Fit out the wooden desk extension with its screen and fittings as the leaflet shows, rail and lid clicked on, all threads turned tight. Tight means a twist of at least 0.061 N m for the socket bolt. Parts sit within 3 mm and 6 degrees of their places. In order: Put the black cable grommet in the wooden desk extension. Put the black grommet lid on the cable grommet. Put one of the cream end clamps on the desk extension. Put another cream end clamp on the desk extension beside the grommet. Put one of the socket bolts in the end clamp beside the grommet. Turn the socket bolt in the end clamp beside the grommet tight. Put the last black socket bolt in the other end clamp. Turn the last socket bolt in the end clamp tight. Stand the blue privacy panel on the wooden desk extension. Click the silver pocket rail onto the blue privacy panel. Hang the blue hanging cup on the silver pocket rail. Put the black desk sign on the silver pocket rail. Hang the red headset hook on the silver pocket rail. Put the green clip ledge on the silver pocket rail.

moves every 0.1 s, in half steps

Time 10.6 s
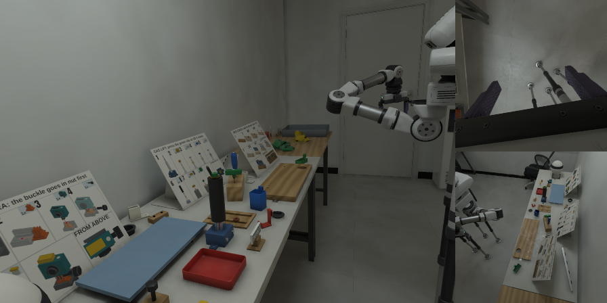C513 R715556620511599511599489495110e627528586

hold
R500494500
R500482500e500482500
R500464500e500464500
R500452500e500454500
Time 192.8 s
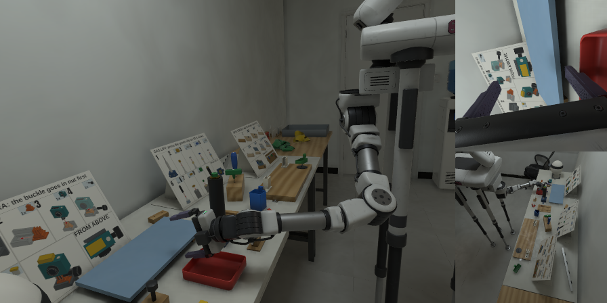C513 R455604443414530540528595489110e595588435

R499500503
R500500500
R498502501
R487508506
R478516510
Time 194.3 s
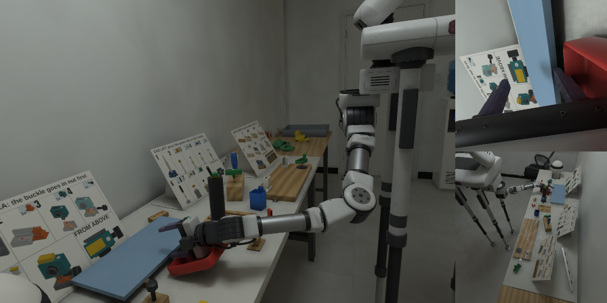C513 R443611448414532539530595488069e584588439

R491498511502502503460
R491498508502500503460
R493496507501500504460
hold
hold
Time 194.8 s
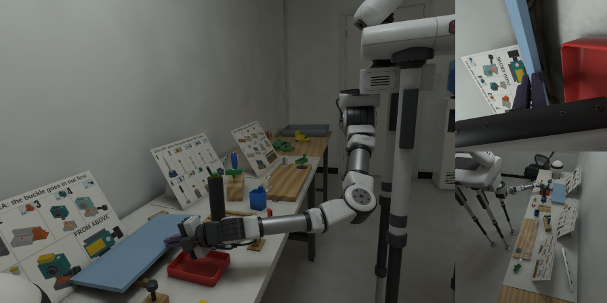C513 R444611448414531540529595488000e584589440

R490500509501500502500
R490498509
R491494508
R494492509
R494492509
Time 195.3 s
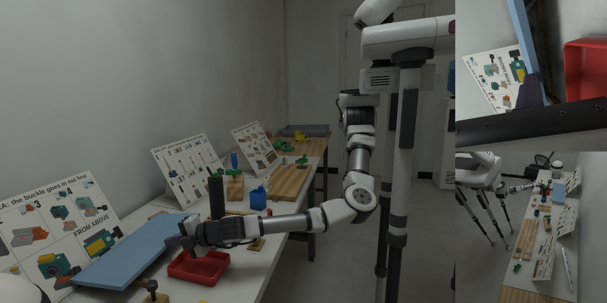C513 R444610448414531540529595488000e584588439

R494492509
R494492506
R496492505
R497492507
R497492507
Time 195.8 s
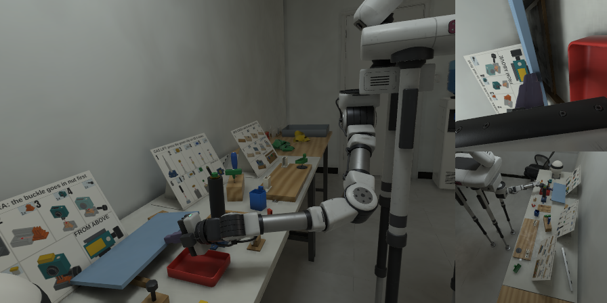C513 R444608448413531539529595488000e585588439

R499492506
hold
R498496504
hold
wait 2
R501510502498500494500
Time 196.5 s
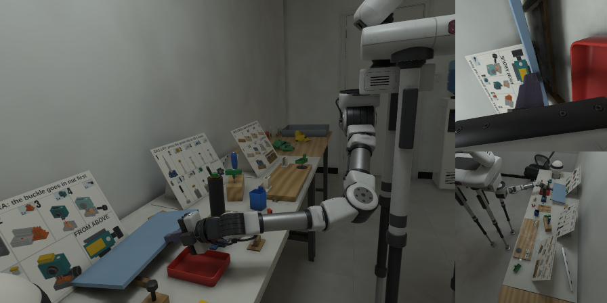C513 R444608448414531539529595488000e585587439

R503520501495500489500
R503526501494500487500
R503528498493500486500
R502530499493502486500
R506526498494500485500
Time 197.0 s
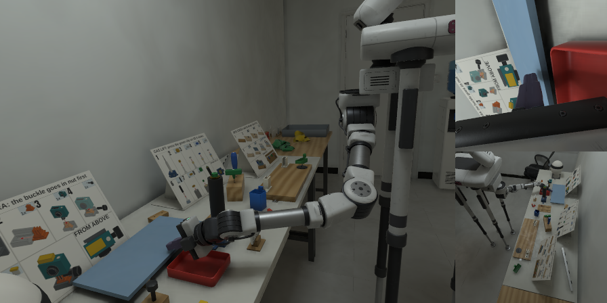C513 R445615448419545538541589482000e583583436

R514510495494500485500e501466480
R524492489492500484500
R535480484489500476500
R543480478485500464500
R547488473482502459500
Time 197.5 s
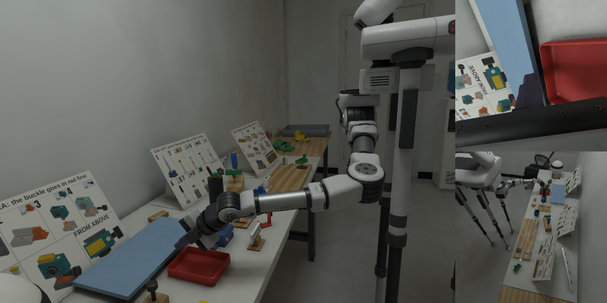C513 R453612444432566531560575473000e584568429

R550500471481502457500
R552510470481500457500
R553514467481500457500
R549516469484500462500
R541516475487500470500
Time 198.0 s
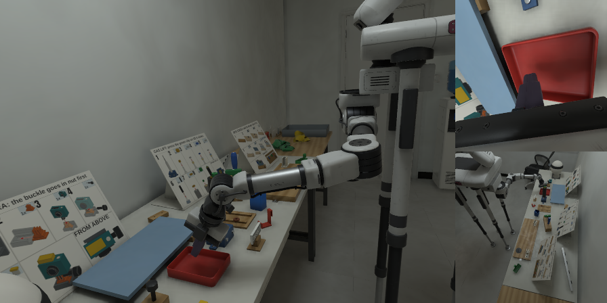C513 R465615437458589519581546464000e580551426

R523512484492500481500
hold
R500500500
hold
R502502499
R511512495499500498500
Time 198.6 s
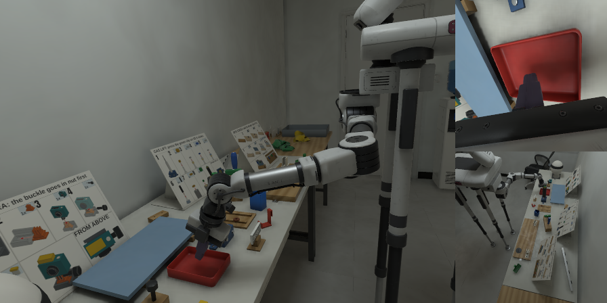C513 R469617434466593516584538462000e579549426

R522522493498500497500
R531526489497500495500
R536524485
R537518483
R533512485
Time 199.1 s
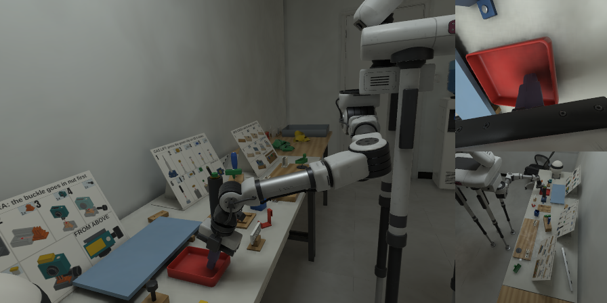C513 R477623431468594514585535462000e585550424

R530506487
R527502489
R525500488
R527500487
R530500487
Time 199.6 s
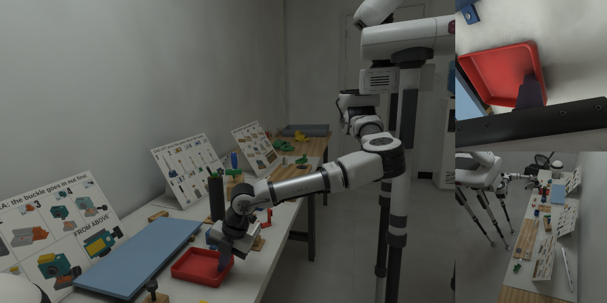C513 R485623427468594514585535462000e592550421

R530500487
R528500488
R527500487
R527500487
R528500488
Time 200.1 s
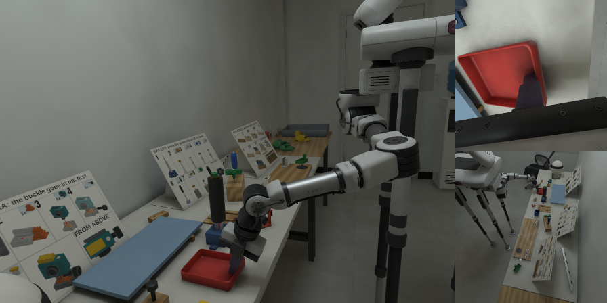C513 R492623423468594514585535462000e600550420

R525500490
R520500491
hold
R503500498
hold
hold
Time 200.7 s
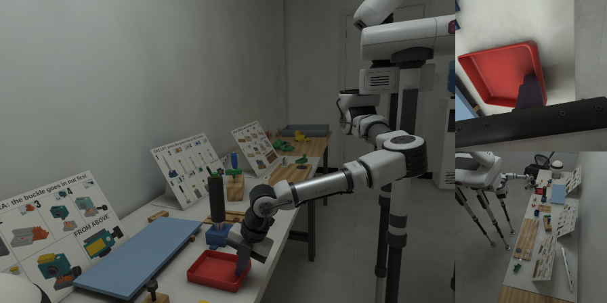C513 R496623422468594514585535462000e604549419

R489476505
R476448511501500502500
R463424517504500509500
R454414524509500520540
R434426538516500535540
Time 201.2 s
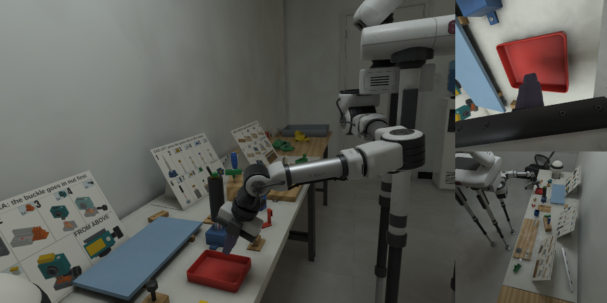C513 R487606427458589519581546464000e602545419

R413448549522498548540
R403470553524498554540
R402484554524498554540
R402498554523498555540
R403508553520496551540
